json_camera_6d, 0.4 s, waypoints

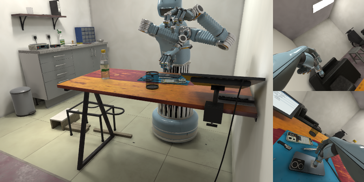R 237 -166 1296, 4 96 28, -74 22 -64, 35, tips 16 63 127, 25 115 128, 7 115 128, -12 115 122, -28 119 107. L 179 -330 938, -32 95 -5, 62 25 74, 40, tips 16 -61 127, 26 -117 127, 7 -118 127, -9 -63 72, -20 -61 62. Camera 1067, -3 -94 -33
{"right": {"position": [0.237, -0.166, 1.296], "rotation": [0.670, 0.186, -0.718, -0.741, 0.217, -0.635], "gripper": 0.035, "thumb": [0.016, 0.063, 0.127], "index": [0.025, 0.115, 0.128], "middle": [0.007, 0.115, 0.128], "ring": [-0.012, 0.115, 0.122], "little": [-0.028, 0.119, 0.107]}, "left": {"position": [0.179, -0.330, 0.938], "rotation": [-0.715, -0.208, 0.667, 0.621, 0.249, 0.743], "gripper": 0.040, "thumb": [0.016, -0.061, 0.127], "index": [0.026, -0.117, 0.127], "middle": [0.007, -0.118, 0.127], "ring": [-0.009, -0.063, 0.072], "little": [-0.020, -0.061, 0.062]}}

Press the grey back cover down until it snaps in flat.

{"right": {"position": [0.218, -0.212, 1.287], "rotation": [0.671, 0.186, -0.718, -0.741, 0.217, -0.636], "gripper": 0.108, "thumb": [0.016, 0.024, 0.127], "index": [0.025, 0.155, 0.127], "middle": [0.007, 0.151, 0.126], "ring": [-0.012, 0.156, 0.123], "little": [-0.028, 0.154, 0.104]}, "left": {"position": [0.179, -0.330, 0.938], "rotation": [-0.715, -0.207, 0.667, 0.621, 0.248, 0.743], "gripper": 0.040, "thumb": [0.017, -0.061, 0.127], "index": [0.026, -0.117, 0.127], "middle": [0.007, -0.118, 0.127], "ring": [-0.009, -0.063, 0.071], "little": [-0.020, -0.061, 0.062]}}
